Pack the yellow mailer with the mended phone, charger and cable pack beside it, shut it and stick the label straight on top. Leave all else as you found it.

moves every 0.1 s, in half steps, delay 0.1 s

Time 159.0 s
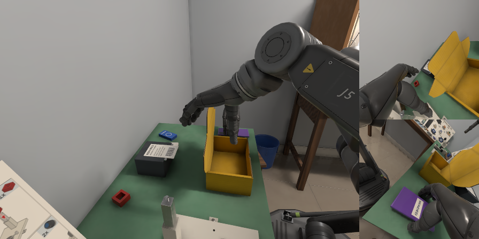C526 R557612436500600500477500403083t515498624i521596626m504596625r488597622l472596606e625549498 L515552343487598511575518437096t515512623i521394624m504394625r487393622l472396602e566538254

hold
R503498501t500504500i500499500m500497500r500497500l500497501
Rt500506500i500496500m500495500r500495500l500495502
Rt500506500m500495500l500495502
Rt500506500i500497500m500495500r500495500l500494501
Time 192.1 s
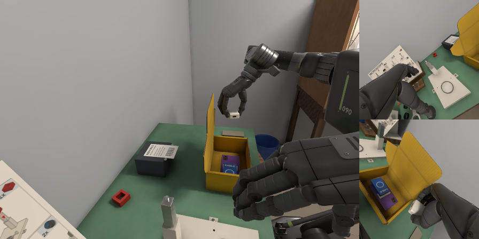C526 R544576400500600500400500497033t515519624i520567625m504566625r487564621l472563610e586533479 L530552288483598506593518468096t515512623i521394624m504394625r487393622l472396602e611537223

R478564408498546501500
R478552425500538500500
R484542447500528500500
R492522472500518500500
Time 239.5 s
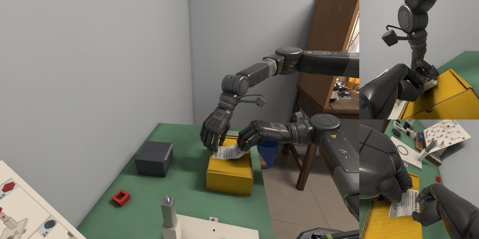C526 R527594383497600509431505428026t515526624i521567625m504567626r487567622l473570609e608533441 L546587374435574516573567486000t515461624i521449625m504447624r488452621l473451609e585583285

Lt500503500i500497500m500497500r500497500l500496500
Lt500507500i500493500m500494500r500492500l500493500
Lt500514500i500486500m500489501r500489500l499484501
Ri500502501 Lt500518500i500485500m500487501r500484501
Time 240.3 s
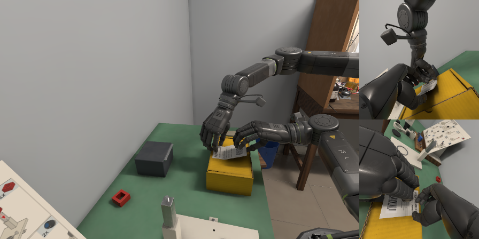C526 R527594383497600509431504427025t515526624i521566625m504567626r487567622l473570609e608533441 L545587374435574515573567486036t515482623i521431625m504431625r487431622l472431610e585583285

hold
Ri500504501 L504500500t500495501
Ri500504501 L505502497t500492501
L510504497t500492501
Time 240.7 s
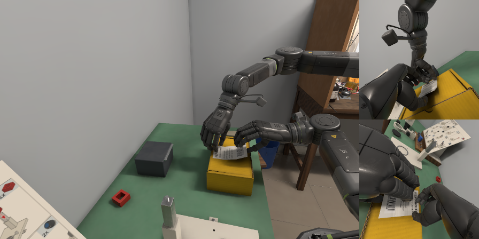C526 R527594383497600509431504428026t515526624i521566625m504567626r487567622l473570609e608533441 L546587374435574516573567486037t515482624i521431625m504431625r487431622l473428610e586583285

L515502493
Ri500505501 L522504494e501502497
L530502491
L538500489
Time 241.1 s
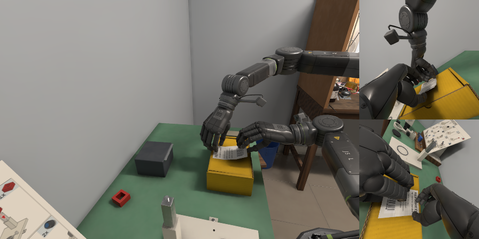C526 R527594383497600509431504427026t515526624i521566625m504567626r487567622l473570609e608534441 L549588373435574516573567486031t516476625i521431625m504431625r487431622l473428610e586584285

L546506484499504498500
R503506501 L553520480498510497500
R511506498 L549542480497518495500e512514458
R521506497i501505501 L538560482496522493500e514510445
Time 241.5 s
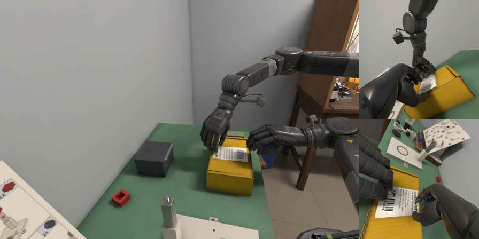C526 R527594383497600509431504427026t515526624i521567625m504567626r487567622l473570609e608533441 L558591370436575518573566482030t516476625i521431625m504431625r487431622l473428610e588587280

R536508490 L524564486495522491500e513506443
R550508486 L516556488496520493500e512504453
R561510482 L503540493
R567510483i501500500e518486522 L491526501499506498500
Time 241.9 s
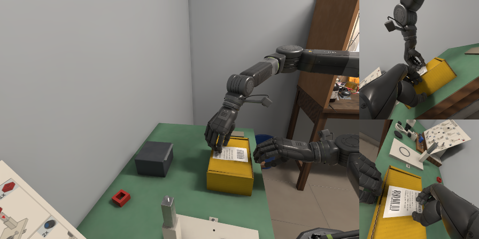C526 R534594382496600509431504428028t515526624i521571626m504567626r487567622l473570609e611531445 L563603368443579524573562470030t516476625i521431625m504431625r487431622l473428610e590588271

R573510482e521482523 L488510503
R570512481i501498499e519484519
R549510468i501497499e503488501 L499500498
R519508458
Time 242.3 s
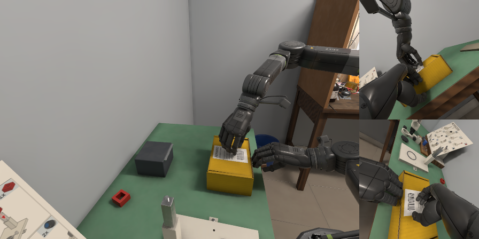C526 R546594378496599509431504428027t515526624i521570625m504567626r487567622l473570609e614528448 L561605368444579525572562469030t516476625i521431625m504432625r487431622l473428610e591588271

R484504465i500499500 Lm500498500
R456502485i500501501 L499498498
R438500505i500503502 Lm500498501
R432500515i500504502m500501500 Lm500498501
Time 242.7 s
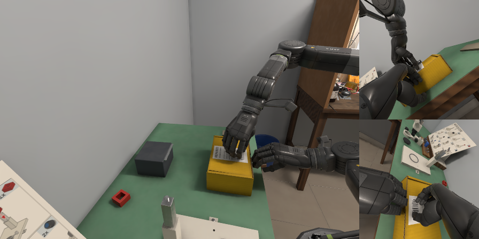C526 R542595373497599510431505428024t515526624i521564624m504567626r487567622l473570609e609529443 L561605368444579524572561469030t516476625i521431625m504432625r487431622l473428610e591588271

R432502520i500505502
R438502521i500506502 Lm500498501
R451502532 Lm500497500
R470504546i499507501e501506502
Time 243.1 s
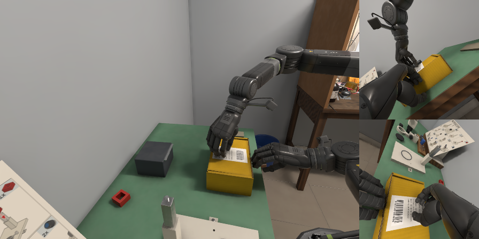C526 R529594376497600509431505427025t515526624i522565625m504567626r487567622l473570609e606533438 L561605368444579524572561469030t516476625i521431625m504431626r487431622l473428610e591588271

R491506559 Lm499498500
R511506566
R534508549
R552510525i500498500
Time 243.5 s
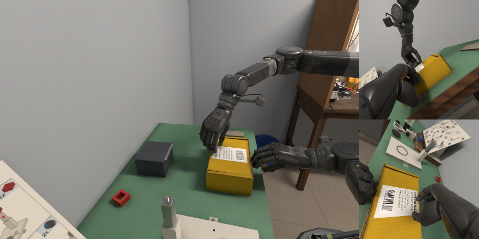C526 R528593386497600509431504427029t515526624i521573626m504567626r487567622l473570609e610533444 L561605368444579525572561469031t516476625i521431625m504431625r487431622l473428610e591588271

R566510500i500496500
R573510489i501494500
R574510483i501494499e525484527 Lm500497501
R571510483i501495499e523482523
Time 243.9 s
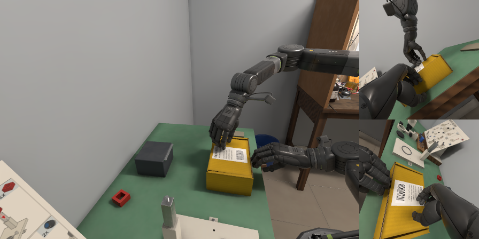C526 R539594387496600509431504428027t515526624i520570626m504567626r487567622l473570609e616531451 L561605368444579524572562469030t516476625i521431625m504431625r487431622l473428610e591588271

R562510483
R550508486
R531506493 Lm501498501
hold
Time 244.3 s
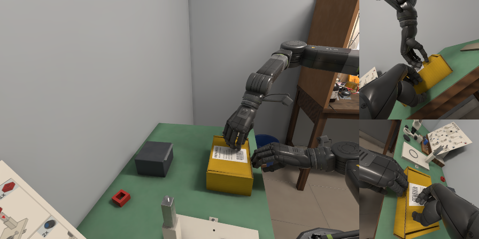C526 R549595384496599509431504428025t515526624i521565625m504567626r487567622l473570609e619529454 L561605368444579524572562469031t516476625i521431625m504431625r487431622l473428610e591588271

hold
Ri501501501
hold
R506498499t500495500i501508501m500506500r500506500l500506500 L508496498t499505500i500495500m500492500r500494500l500495500
R506484499t500489500i501516500m500511500r500512500l500511500 L517490494t499510500i500489500m500484499r500489500l500489500
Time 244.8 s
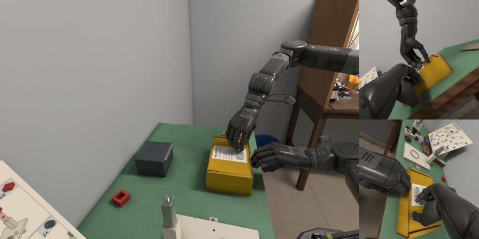C526 R550595384497599509431505428027t515525624i521566625m504568626r487568622l473571609e619529454 L561605368444579524572562469032t515477625i521430625m504429626r487430622l473427610e591588271

R509460507500502500500t500484500i500524499m500516500r501513500l500516500 L516478476498504497500t500515500i500484500m500481499r500486500l500485500
R512432521497506502500t500482500i500523499m500517500r501514500l500514500 L504466449495510491500t500516500i500484500m500482499r500485500l500486499
R522424545491514505500i499511500r500512499e554472540 L491454424492516486500i500490500m500492500l500491499e491434403
R534434568488522507500t500493500i499502500l501503500 L484450412491520485500m500499500l500496499e494414385
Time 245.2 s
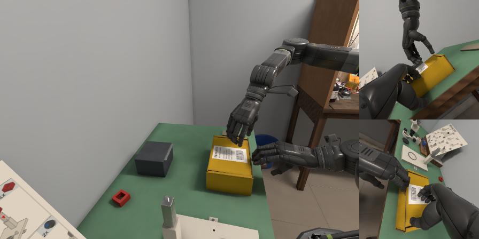C526 R552585388496600507428502430068t515507625i522592625m504587626r488585622l472589609e624525458 L562600360449582525573557463069t515494625i521412625m504408625r487412622l472410609e590583261

R544444588485528509500l500502499 L479446407490522483500
R547450598485530509500i500498500l500502499 L477448407489522481500
R546448596483530510500 L477446411490522483500
R544450593485530509500 L478448413490520483500
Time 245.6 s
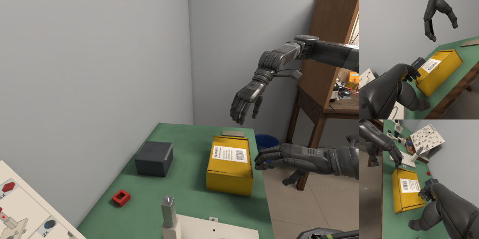C526 R560574405490599498416490446070t515504624i521590625m504589626r487590621l472591608e645526470 L558590343462589525573546449070t515496625i521411625m504410625r487411622l472409609e593565238

R537458578486524508500l500499500 L482456424492518486500
R530470557491518505500 L489468446494512490500
R518482534495510503500l500499501e541502510 L492482467499508494500e521464473
L496492486
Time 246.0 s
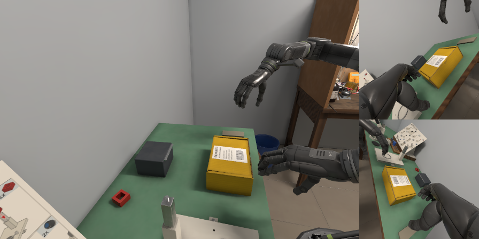C526 R566568417484598493411483458070t515504624i521589625m504589626r487590621l472590608e659529475 L556584331471592524570538440070t515496625i521411625m504410625r487411622l472409609e599553227

hold
Rl500501500
hold
hold
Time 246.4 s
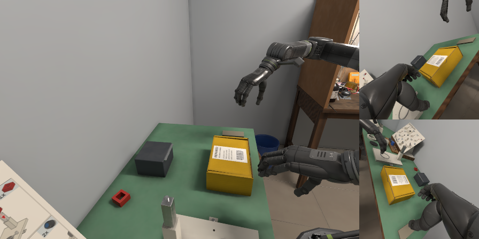C526 R566568417484598493411483459070t515504624i521589625m504589626r487590621l472591609e660528475 L556584331471593525570538440070t515496625i521411625m504410625r487411622l472409609e600552226

hold
hold
L501500502
hold
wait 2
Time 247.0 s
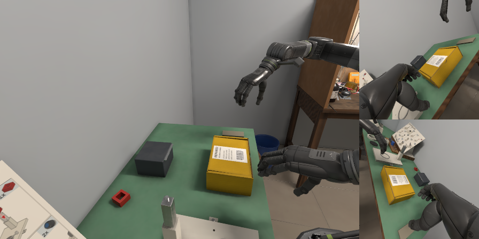C526 R566568417484599493411483459070t515504624i521589625m504589626r487590621l472591609e660528475 L556584331471593525570538440070t515496625i521411625m504410625r487411622l472409609e600552226

hold
hold
hold
hold
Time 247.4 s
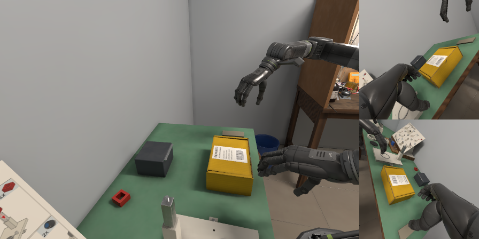C526 R566568417484599493411483459070t515504624i521589625m504589626r487590621l472591609e660528475 L556584331471593525570538440070t515496625i521411625m504410625r487411622l472409609e600552226

hold
hold
hold
hold
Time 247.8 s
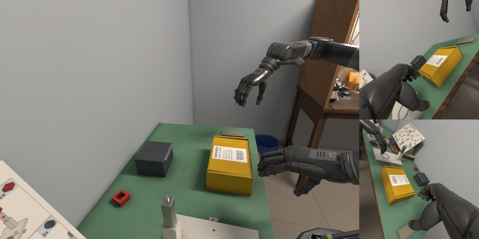C526 R566568417484599493411483459070t515504624i521589625m504589626r487590621l472591609e660528475 L556584331471593525570538440070t515496625i521411625m504410625r487411622l472409609e600552226

done
